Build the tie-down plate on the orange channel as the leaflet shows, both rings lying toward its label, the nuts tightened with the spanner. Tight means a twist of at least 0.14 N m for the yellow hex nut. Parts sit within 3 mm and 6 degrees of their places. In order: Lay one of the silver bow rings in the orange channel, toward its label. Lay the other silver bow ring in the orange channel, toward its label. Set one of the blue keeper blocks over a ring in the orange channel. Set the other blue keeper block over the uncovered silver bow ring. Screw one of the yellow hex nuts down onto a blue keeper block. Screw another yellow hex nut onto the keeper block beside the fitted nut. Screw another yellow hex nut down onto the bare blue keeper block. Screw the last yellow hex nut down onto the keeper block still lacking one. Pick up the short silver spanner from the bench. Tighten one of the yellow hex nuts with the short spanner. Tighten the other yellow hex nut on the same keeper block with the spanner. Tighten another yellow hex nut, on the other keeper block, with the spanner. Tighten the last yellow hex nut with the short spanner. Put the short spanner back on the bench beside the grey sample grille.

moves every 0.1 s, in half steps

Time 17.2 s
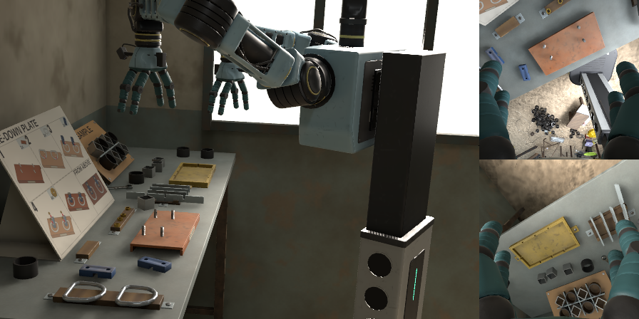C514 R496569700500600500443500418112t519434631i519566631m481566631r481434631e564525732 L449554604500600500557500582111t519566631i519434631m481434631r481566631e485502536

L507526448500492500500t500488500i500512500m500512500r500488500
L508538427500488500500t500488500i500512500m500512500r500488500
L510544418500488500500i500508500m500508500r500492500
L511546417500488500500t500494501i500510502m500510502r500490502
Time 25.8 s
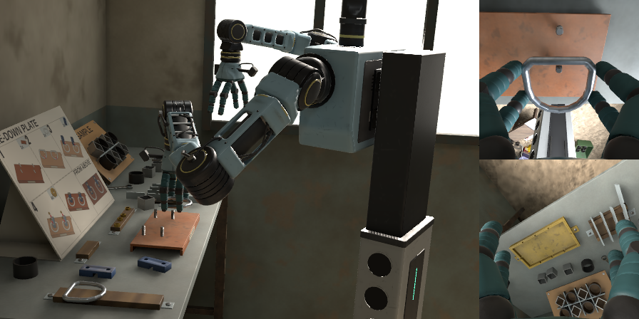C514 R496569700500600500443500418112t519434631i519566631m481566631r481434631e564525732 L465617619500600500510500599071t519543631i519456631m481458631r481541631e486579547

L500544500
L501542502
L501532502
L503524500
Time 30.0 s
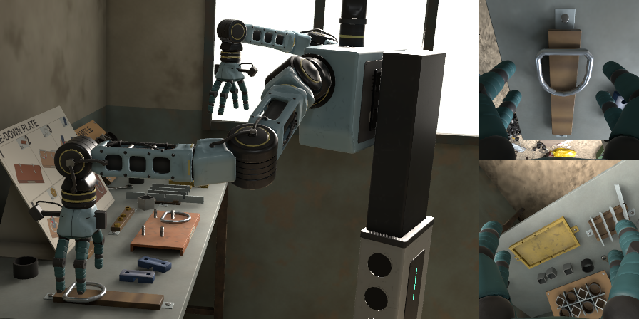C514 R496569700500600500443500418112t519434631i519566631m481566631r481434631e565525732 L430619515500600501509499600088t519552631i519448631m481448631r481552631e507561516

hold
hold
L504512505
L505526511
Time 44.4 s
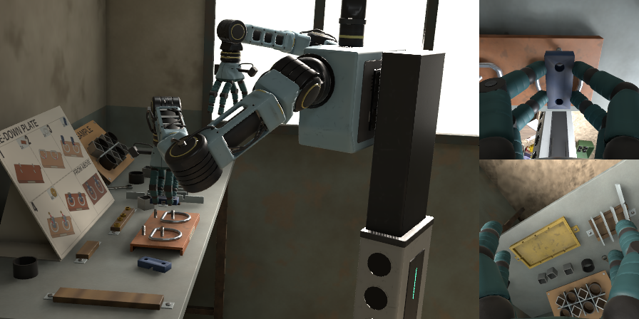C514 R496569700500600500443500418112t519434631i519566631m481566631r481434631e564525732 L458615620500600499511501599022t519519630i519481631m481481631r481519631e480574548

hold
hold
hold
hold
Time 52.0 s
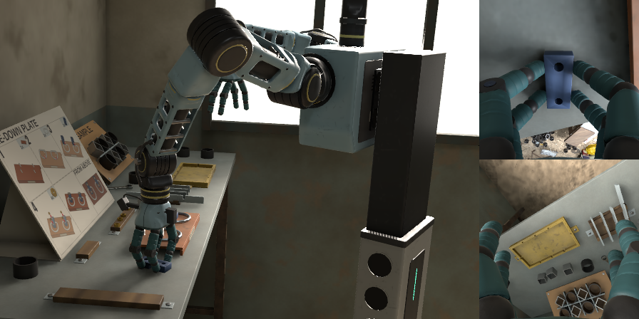C514 R496569700500600500443500418112t519434631i519566631m481566631r481434631e564525732 L460629556500600500545500590025t519520631i519479632m481479632r481520632e491512524

Lt500483493i500526489m500525489r500475489
hold
hold
L503490500
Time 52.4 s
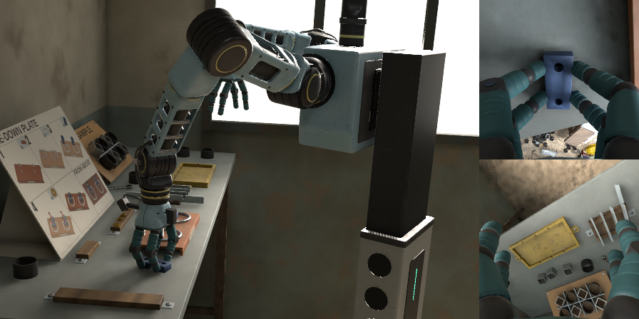C514 R496569700500600500443500418112t519434631i519566631m481566631r481434631e564525732 L460629556500600500545500590022t519518630i519480631m481480631r481519631e491512524

L503478500
L503456500
L503436500
L504420505500498500500
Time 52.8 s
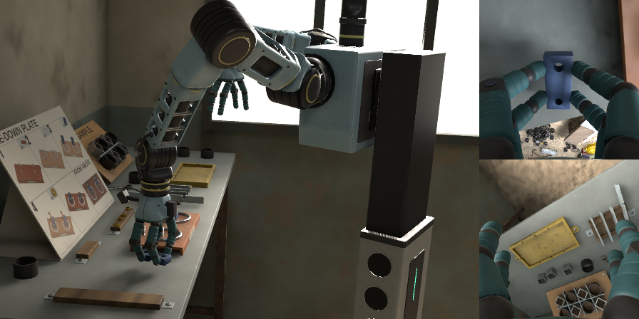C514 R496569700500600500443500418112t519434631i519566631m481566631r481434631e564525732 L460625556500600500545500590022t519518630i519480631m481480631r481519631e494507524

L502416516500494500500
L495428554500484500500
L487448594500472500500
L480472629500462500500
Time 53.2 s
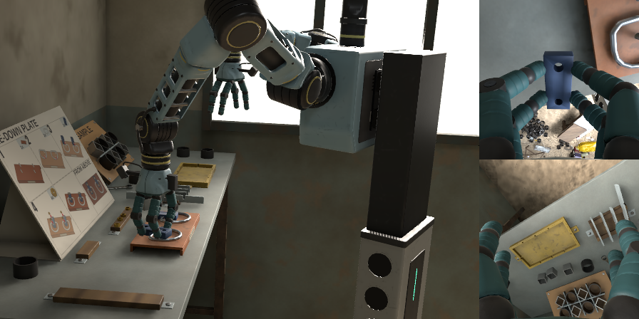C514 R496569700500600500443500418112t519434631i519566631m481566631r481434631e564525732 L459612563500600500538500593022t519518630i519480631m481480631r481519631e497502525

L478488643500458500500e429586508
L481502633502460499500e431616501
L487512611503466500500
L492524568504476502500
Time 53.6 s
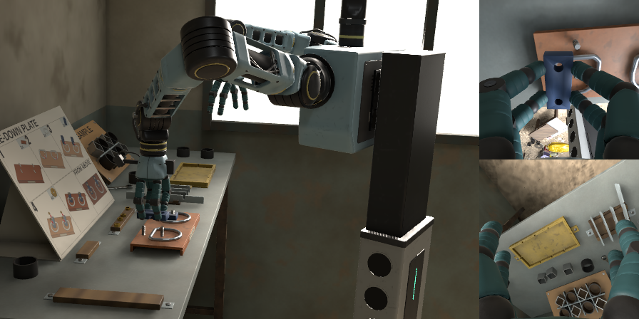C514 R496569700500600500443500418112t519434631i519566631m481566631r481434631e564525732 L455612585501600499517501599022t519518630i519480631m481480631r481519631e486518526

L496530532e494624482
L500524510e503590488
Le503556490
hold
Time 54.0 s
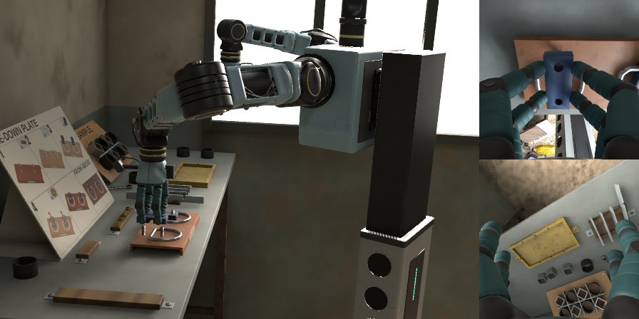C514 R496569699500600500443500418112t519434631i519566631m481566631r481434631e564525732 L454616589500600501510499599022t519518630i519480631m481480631r481519631e485534524

hold
hold
hold
hold
hold
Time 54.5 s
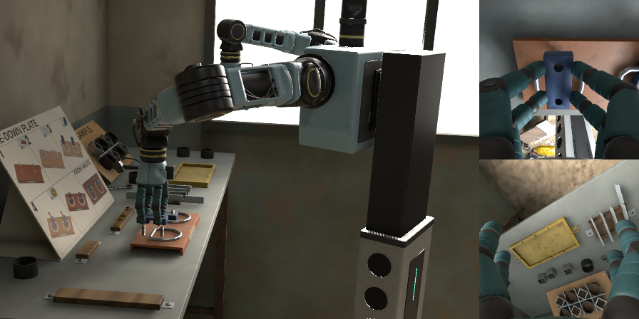C514 R496569700500600500443500418112t519434631i519566631m481566631r481434631e564525732 L454616589500600501511499599022t519518630i519480631m481480631r481519631e485535524

L505496496e498492504
Le498488501
Le498492504
Le500498500
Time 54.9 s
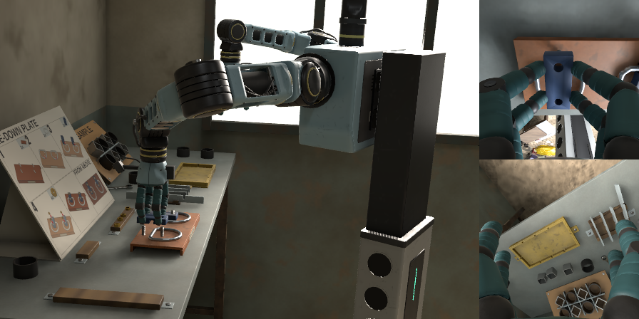C514 R496569700500600500443500418112t519434631i519566631m481566631r481434631e564525732 L454616589500600501511499599022t519518630i519480631m481480631r481519631e485533524

Le500504500
Le498506501
Le500504500
Le500504500
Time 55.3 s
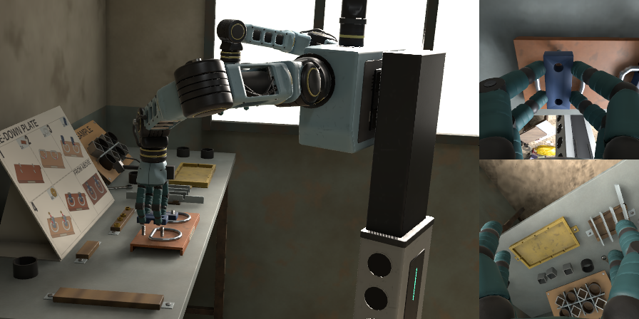C514 R496569700500600500443500418112t519434631i519566631m481566631r481434631e564525732 L454616589500600501511499599022t519518630i519480631m481480631r481519631e485533524

Lt500485495i500526489e500504500
L503502500497502500500
L504510502494502499500
L504516502
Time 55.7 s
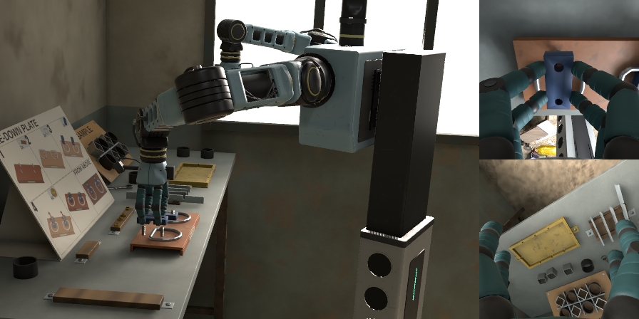C514 R496569700500600500443500418112t519434631i519566631m481566631r481434631e564525732 L454617589500600500512500599022t519518631i519480631m481480631r481519631e486538523

L504518499494500499500e514584502
L503514498497500500500e510552503
hold
hold
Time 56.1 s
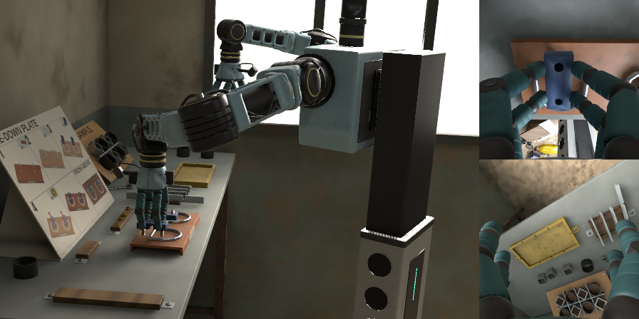C514 R496569700500600500443500418112t519434631i519566631m481566631r481434631e564525732 L454619589501600498512502599022t519519631i519480631m481480631r481519631e488548523

hold
hold
L504510499
L504522499
L503526500
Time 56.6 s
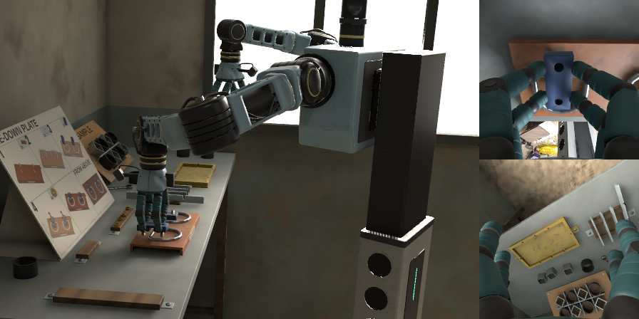C514 R496569700500600500443500418112t519434631i519566631m481566631r481434631e564525732 L454621589501600498512502599022t519519631i519480631m481480631r481519631e488550523

L503522500
L503514500
hold
hold
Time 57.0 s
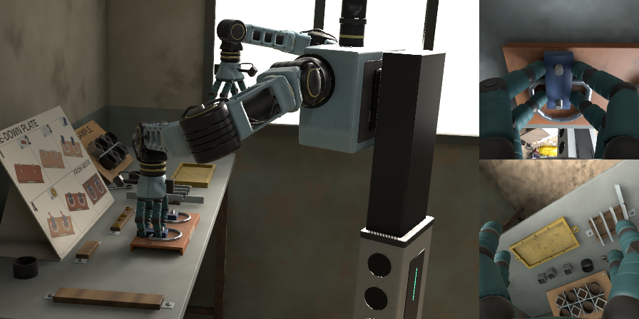C514 R496569700500600500443500418112t519434631i519566631m481566631r481434631e564525732 L454624589501600498512502599022t519518631i519480631m481480631r481519631e489553524

hold
hold
Lt500492498i500513496m500513496r500488496
Lt500501500i500501500m500501500r500501500
Lt500502500i500498500m500498500r500502500
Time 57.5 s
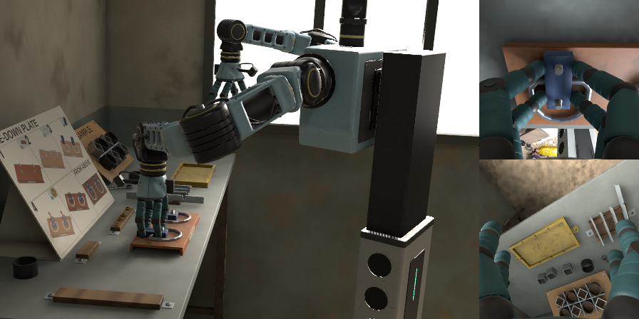C514 R496569700500600500443500418112t519434631i519566631m481566631r481434631e564525732 L454624589501600498512502599024t519520631i519479631m481479631r481520631e489553524

Lt500504500i500496500m500496500r500504500
Lt500503500r500503500
Lt500503500
Lt500503500m500498500
Lm500498500r500501500
Lt500502500
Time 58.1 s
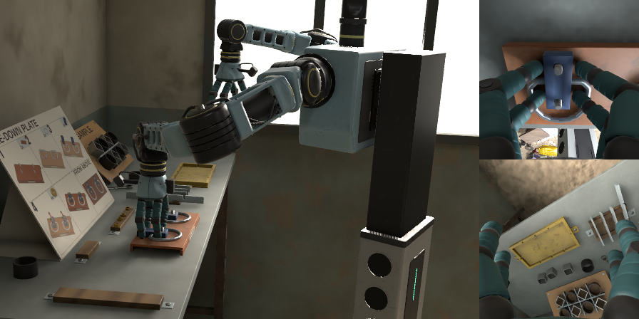C514 R496569700500600500443500418112t519434631i519566631m481566631r481434631e564525732 L454625589501600498512502599032t519524631i519476631m481476631r481523631e489553524

Lm500498500
Lm500497500
Lr500501500
hold
Lm500497500
Lr500502500
hold
L502500499
Lt500500501
Lt500499501
Lm500497501r500503501
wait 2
L502480499t500499500
